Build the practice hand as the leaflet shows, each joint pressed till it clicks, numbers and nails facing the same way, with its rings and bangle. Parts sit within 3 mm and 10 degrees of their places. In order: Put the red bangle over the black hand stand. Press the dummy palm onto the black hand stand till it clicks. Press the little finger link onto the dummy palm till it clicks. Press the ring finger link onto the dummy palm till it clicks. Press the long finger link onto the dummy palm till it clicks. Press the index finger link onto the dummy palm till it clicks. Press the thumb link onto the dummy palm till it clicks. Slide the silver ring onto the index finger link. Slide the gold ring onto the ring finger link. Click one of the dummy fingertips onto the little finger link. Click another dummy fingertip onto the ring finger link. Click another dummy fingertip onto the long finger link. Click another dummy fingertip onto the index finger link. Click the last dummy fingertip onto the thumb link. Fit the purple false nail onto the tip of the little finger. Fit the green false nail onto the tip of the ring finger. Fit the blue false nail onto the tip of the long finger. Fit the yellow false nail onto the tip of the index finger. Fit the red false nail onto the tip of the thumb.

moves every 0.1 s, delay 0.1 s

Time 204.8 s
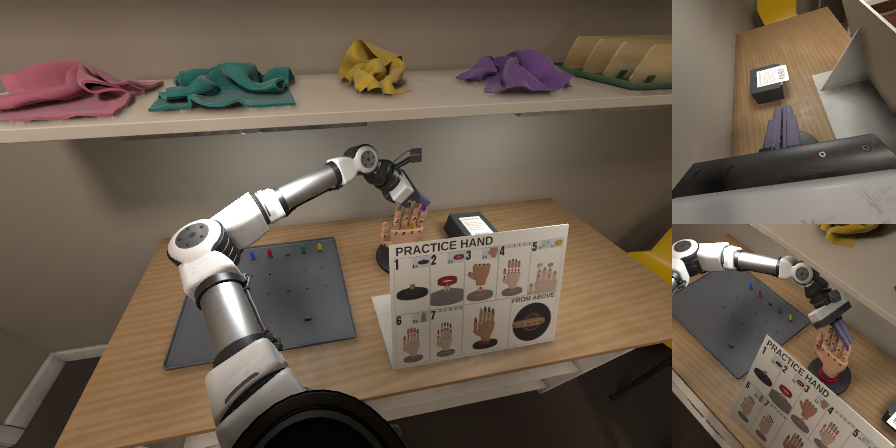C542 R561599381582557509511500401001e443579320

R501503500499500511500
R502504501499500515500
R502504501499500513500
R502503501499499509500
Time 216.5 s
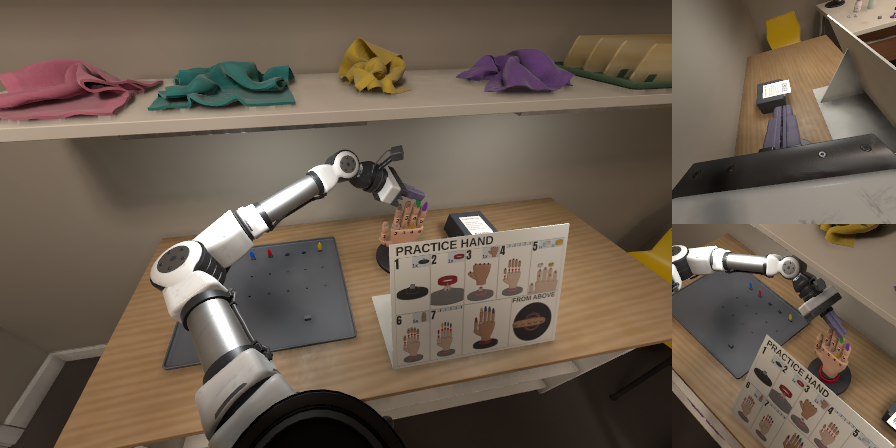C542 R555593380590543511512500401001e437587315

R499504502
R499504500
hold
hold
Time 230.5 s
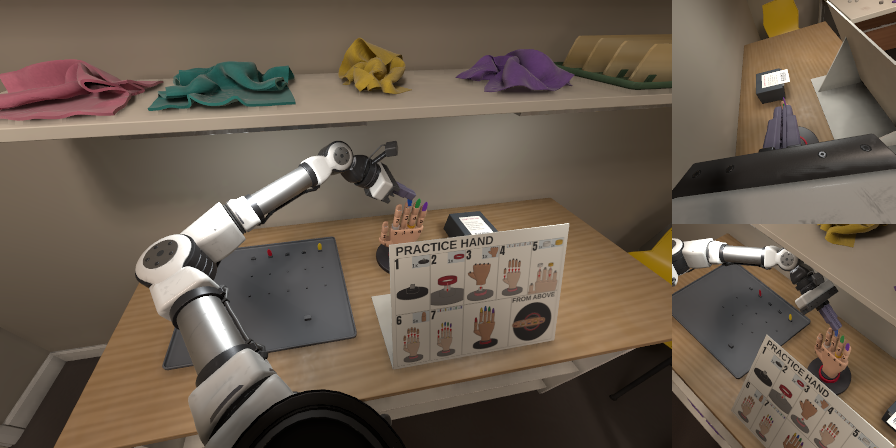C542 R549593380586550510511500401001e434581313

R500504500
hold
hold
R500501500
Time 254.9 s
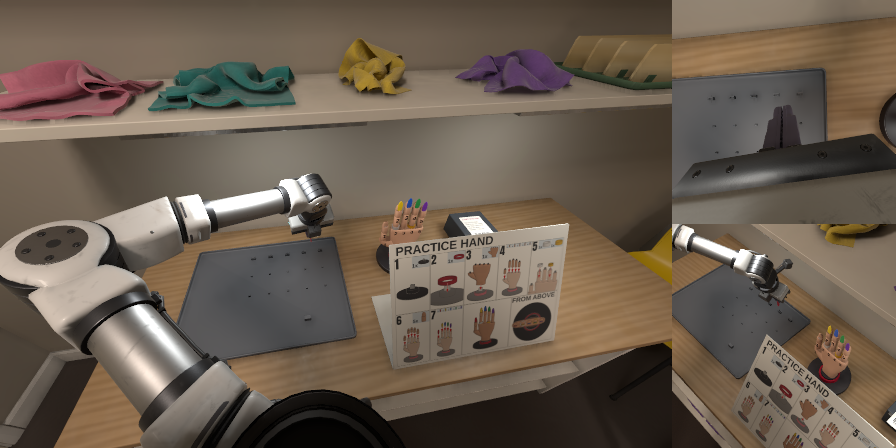C542 R482626380490590542597499524001e422557294

R538488495502538499500
R539487494502538498500
R538487494502538498500
R537487494502538498500
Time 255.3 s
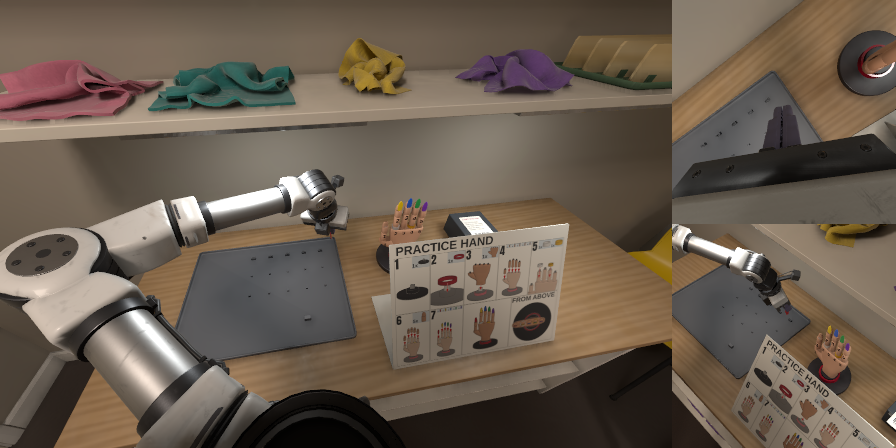C542 R500620377518589542593499463001e421561294

R537488493502538497500
R537487492502538497500
R537487492502538498500
R537487492502537498500
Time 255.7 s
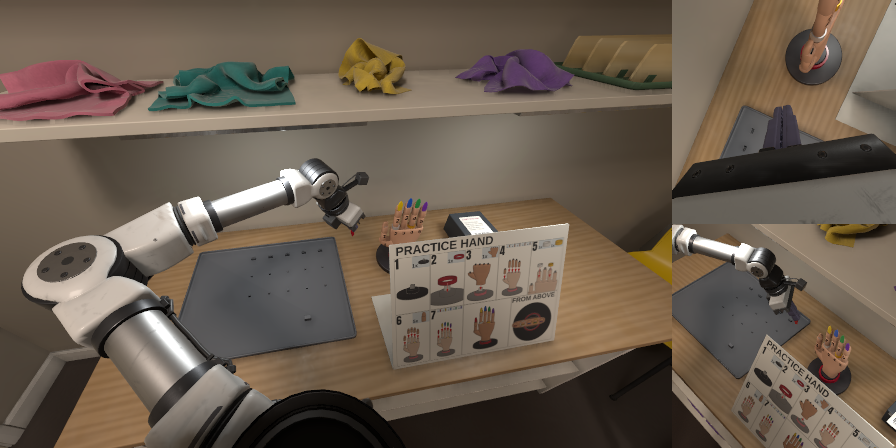C542 R515614374541587528559498420001e424568300

R536489492502536498500
R535491493502533498500
R532494497502520499500
R527497500501507500500
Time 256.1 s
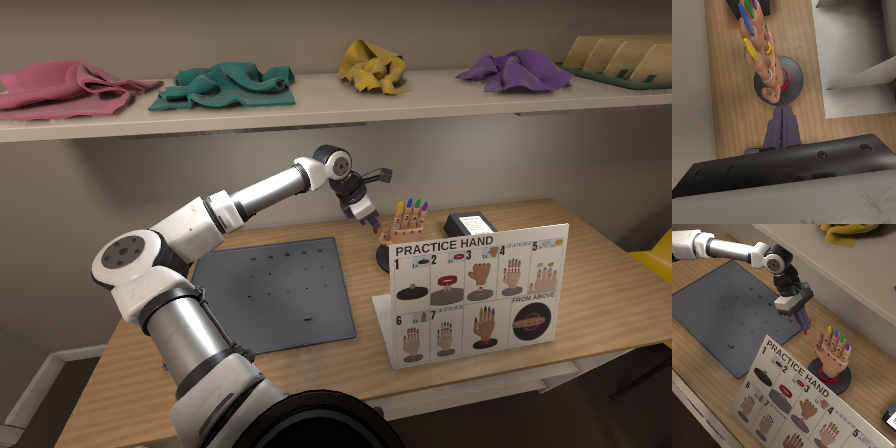C542 R531610371552585507514499401001e432573310

R516498501500501500500
hold
hold
hold
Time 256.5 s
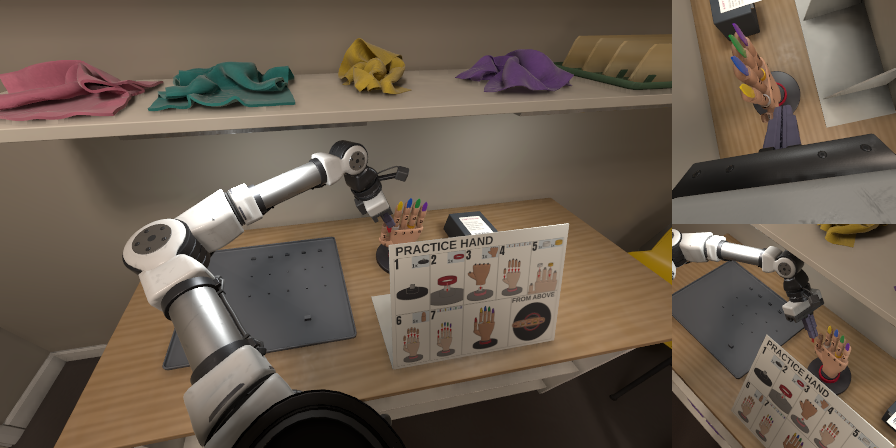C542 R536610371552585506511500401001e435573313

hold
hold
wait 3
R500501508
R499502515
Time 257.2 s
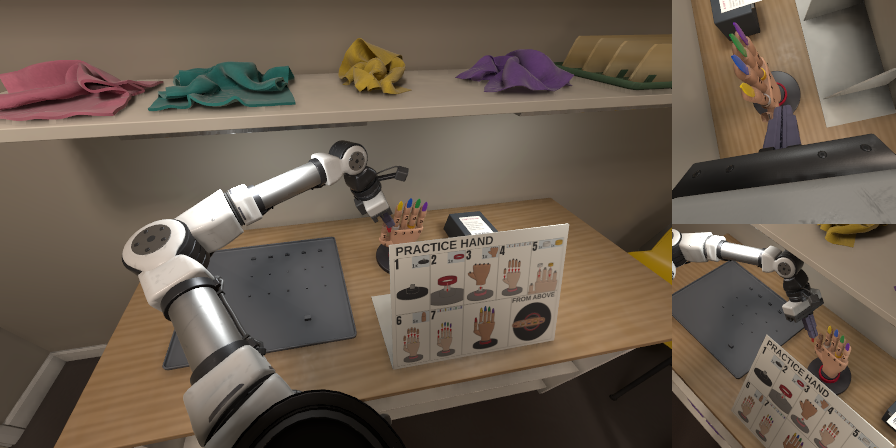C542 R536610372552585506512500401001e435573313

R499502517
R499501515
R500502510
R500503505
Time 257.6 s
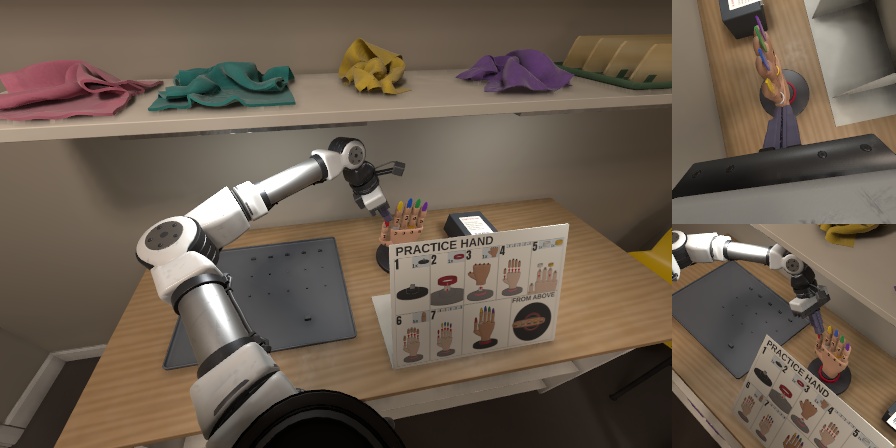C542 R536610378552585506512500401001e437573315

R500504502
R500504500
hold
hold
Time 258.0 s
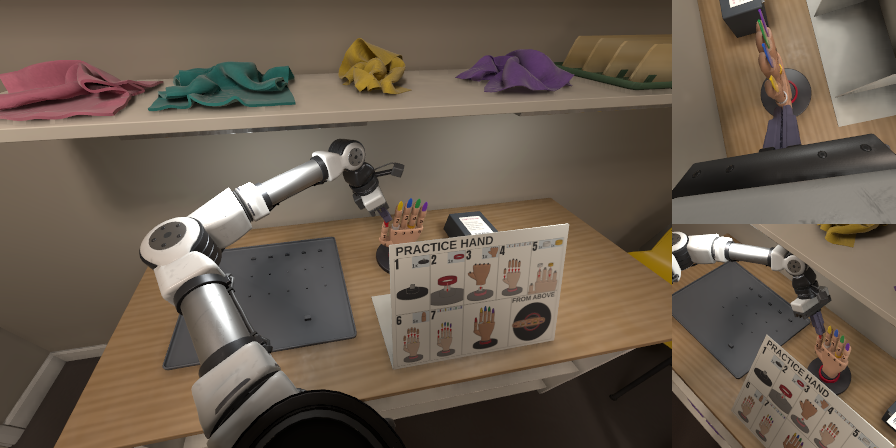C542 R536612378552585506512500401001e438574316

hold
hold
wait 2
R499500500
R498500500
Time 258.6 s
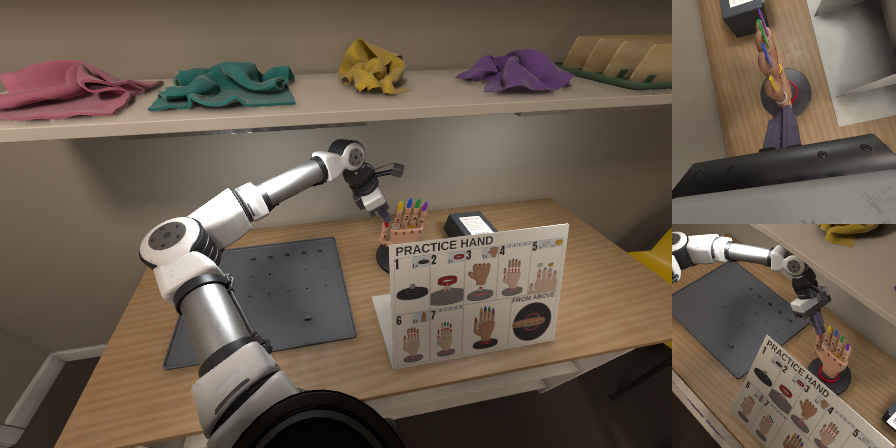C542 R536612378552585506512500401001e438574316

R497500500
R497500499
R496501499
R497501500500500501500
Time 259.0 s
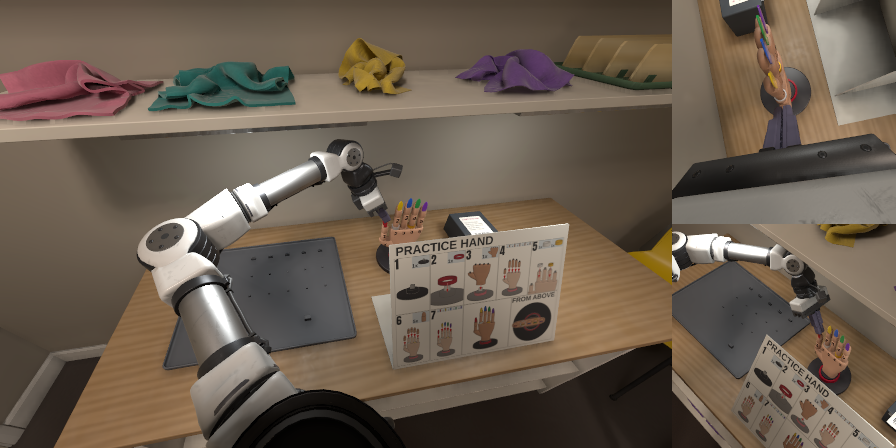C542 R535612378552585506512500401001e437574315

R499502500500500504500
R501503500499500506500
R503503501499500508500
R504502501499500509500
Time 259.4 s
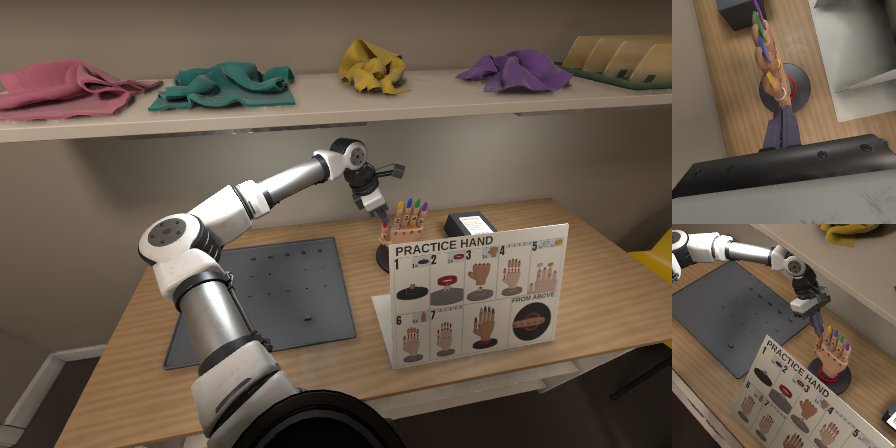C542 R535613378546589505512500401001e439571317

R504502500499500508500
R503503500499500508500
R503504501499500508500
hold
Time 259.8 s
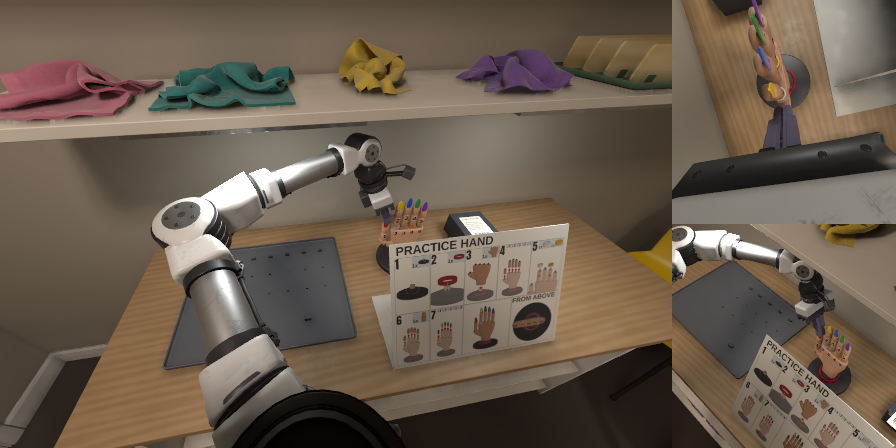C542 R536614378535594504512500401001e445566320

R501502500500500502500
hold
hold
hold
hold
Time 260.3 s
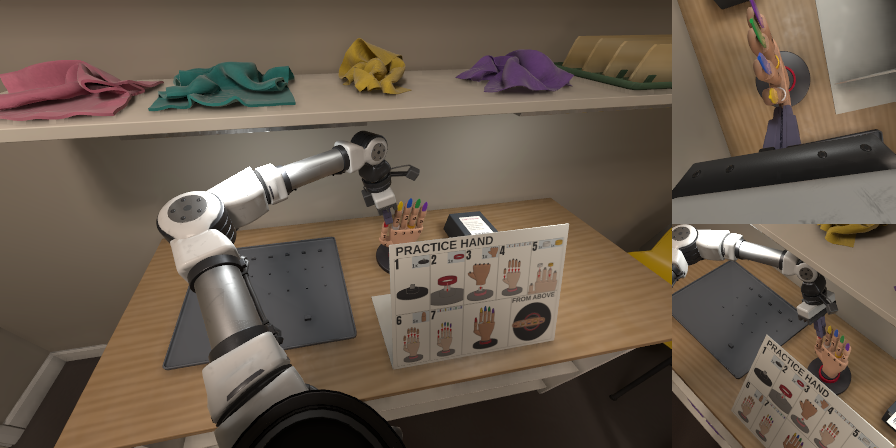C542 R537614378533594504512500401001e446565321

R501501500500501500515
hold
hold
hold
hold
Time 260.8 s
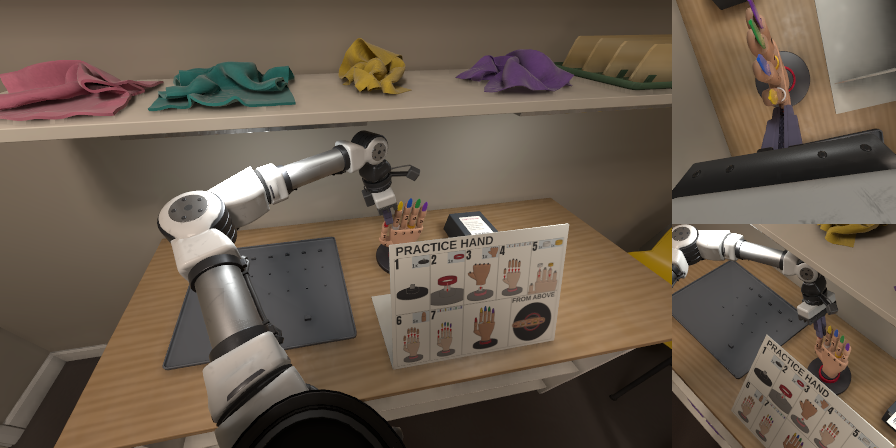C542 R537614378533594504511500401016e446565321

hold
R498499500500499499500
R489497499501499495500
R480494497501498490524
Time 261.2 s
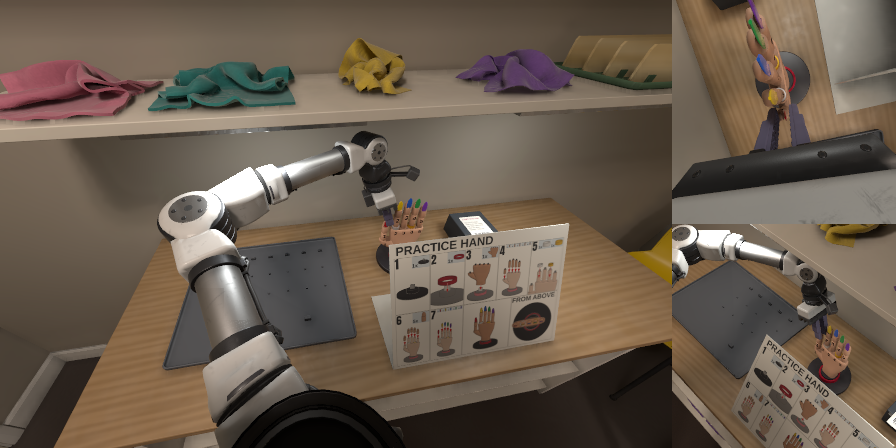C542 R536614378534594504512500401016e444566319

R474493493503496482500
R474491488505494475500
R474489483506493471500
R476487479506493470500
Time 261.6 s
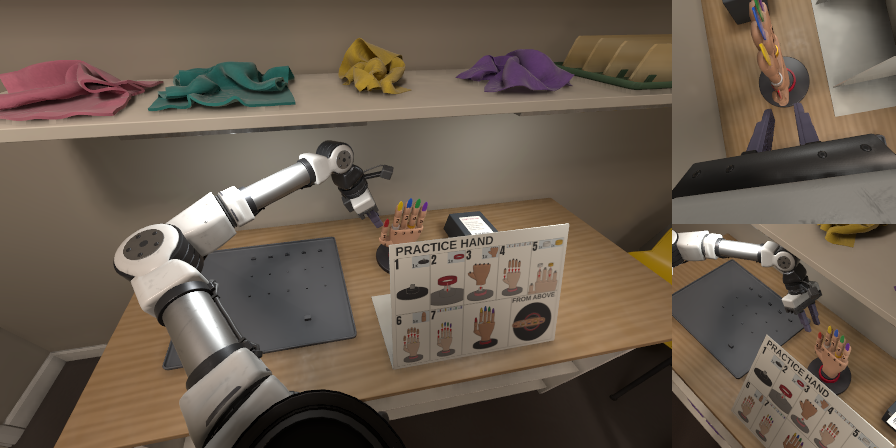C542 R527611376555583510517501401036e430576308

R477486478507493471500
R477485479507493472500
R481487482506494477500
R486491487504496483500
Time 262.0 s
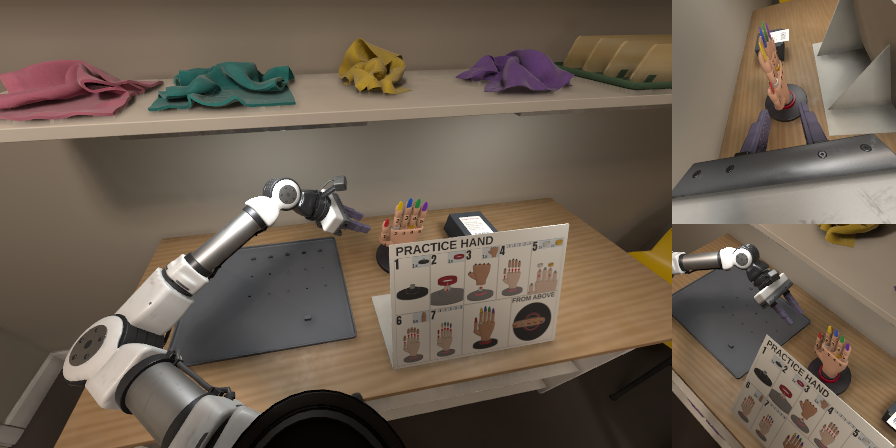C542 R515605366584548526529501404040e416607279

R493495493502498491500
hold
R500500500
hold
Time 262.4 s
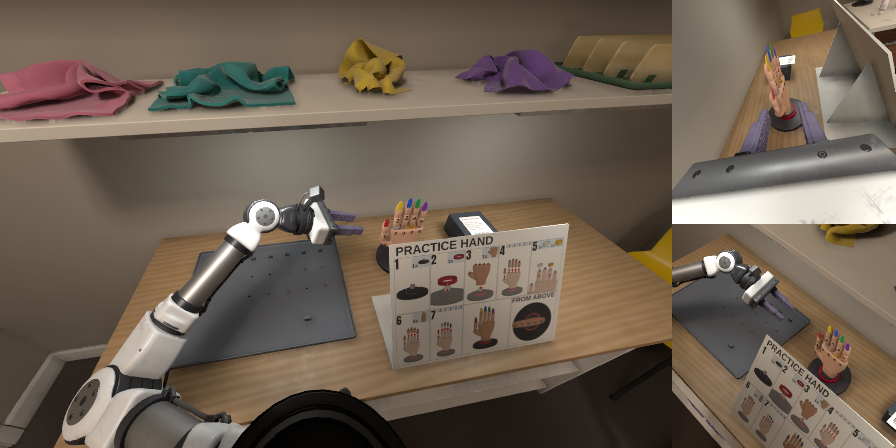C542 R513603363588537530532500405040e416612274

hold
hold
hold
hold
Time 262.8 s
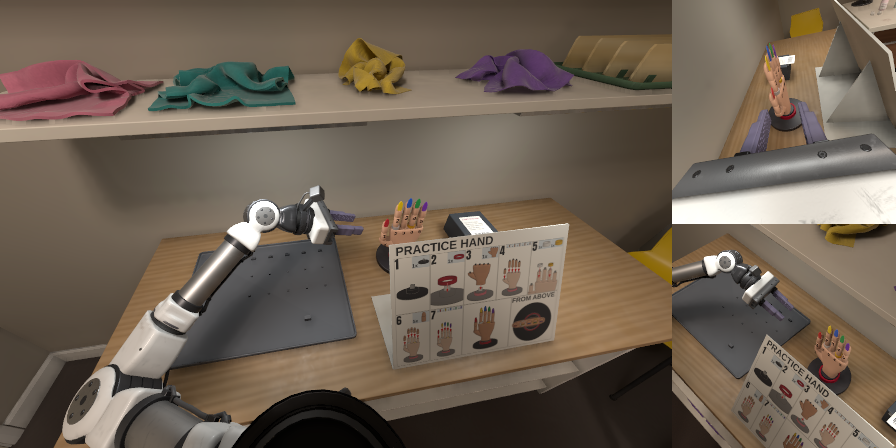C542 R513603363588537530532500405040e416612274

hold
hold
hold
hold
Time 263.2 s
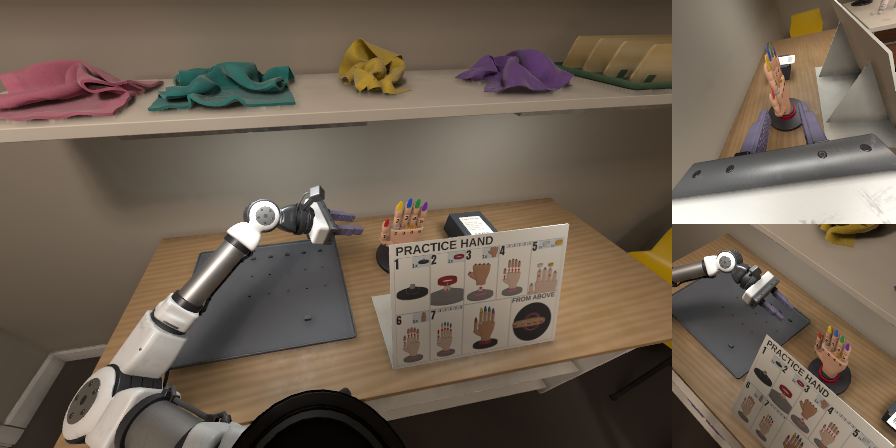C542 R513603363588537530532500405040e416612274

done
